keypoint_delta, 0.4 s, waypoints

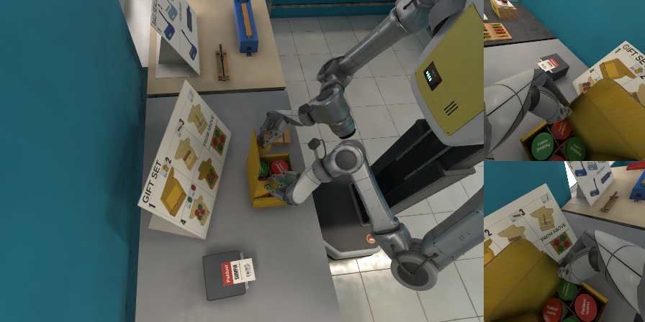R 102 750 455, -50 67 -55, -52 28 81, 0, tips 17 42 134, 17 60 136, 7 49 68, -11 46 60. L 118 749 315, -61 67 42, 32 -28 90, 0, tips 17 -41 134, 17 -59 136, 7 -49 67, -11 -47 60. Base. Camera 1734, 4 89 46, 100 -5 0

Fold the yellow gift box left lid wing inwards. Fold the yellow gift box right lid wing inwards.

R506507494506496492501500498t501518493i504479491m500500500r500500500 L505508507502497506501497507t502481492i504523490m500500500r500500500 B500500500
